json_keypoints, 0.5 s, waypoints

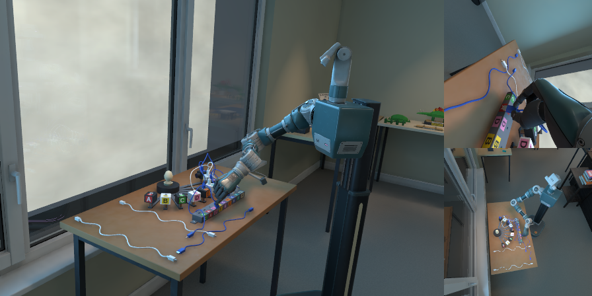R 542 -5 75, 41 -26 -87, 67 74 10, 0, tips 14 34 124, 17 55 125, 7 45 63, -10 43 56, -22 42 50. Base. Camera 959 1428 714, -27 -93 -26, -96 26 7
{"arm": {"points": [492.2, 26.1, 180.1, 534.7, -12.6, 74.2, 548.4, 2.4, 76.2], "thumb": [14.0, 34.5, 123.9], "index": [17.4, 54.8, 124.6], "middle": [6.7, 44.8, 62.5], "ring": [-10.4, 42.7, 55.7], "little": [-21.7, 41.9, 50.5]}, "base": [0.0, 0.0, 0.000]}

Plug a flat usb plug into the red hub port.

{"arm": {"points": [498.6, -2.8, 193.2, 507.2, -17.9, 74.1, 515.4, 0.3, 74.0], "thumb": [15.8, 55.3, 115.6], "index": [21.3, 31.0, 111.9], "middle": [6.7, 44.8, 63.1], "ring": [-10.7, 42.8, 55.4], "little": [-21.0, 41.4, 51.0]}}
